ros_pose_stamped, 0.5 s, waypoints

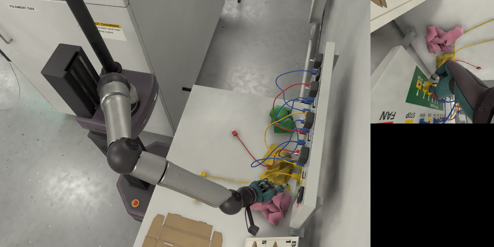R 707 -139 205, 80 60 -5, -17 16 -97, 0, tips 11 36 124, 17 57 126, 7 45 63, -10 43 56, -22 41 51. Base. Camera 635 -531 1276, -27 45 -85, 94 30 -14
pose: {position: {x: 0.7072, y: -0.1392, z: 0.2052}, orientation: {x: -0.605, y: 0.397, z: -0.235, w: 0.649}}
gripper: {position: 0.0000}
thumb: {thumb_x: 0.0112, thumb_y: 0.0361, thumb_z: 0.1241}
index: {index_x: 0.0174, index_y: 0.0565, index_z: 0.1260}
middle: {middle_x: 0.0067, middle_y: 0.0454, middle_z: 0.0626}
ring: {ring_x: -0.0100, ring_y: 0.0429, ring_z: 0.0560}
little: {little_x: -0.0217, little_y: 0.0414, little_z: 0.0513}
base: {forward: 0.0000, left: 0.0000, turn_left: 0.000}

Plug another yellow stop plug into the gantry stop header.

pose: {position: {x: 0.7251, y: -0.1395, z: 0.2053}, orientation: {x: -0.593, y: 0.419, z: -0.223, w: 0.651}}
thumb: {thumb_x: 0.0162, thumb_y: 0.0512, thumb_z: 0.1193}
index: {index_x: 0.0190, index_y: 0.0399, index_z: 0.1199}
middle: {middle_x: 0.0067, middle_y: 0.0455, middle_z: 0.0626}
ring: {ring_x: -0.0101, ring_y: 0.0432, ring_z: 0.0558}
little: {little_x: -0.0210, little_y: 0.0405, little_z: 0.0520}
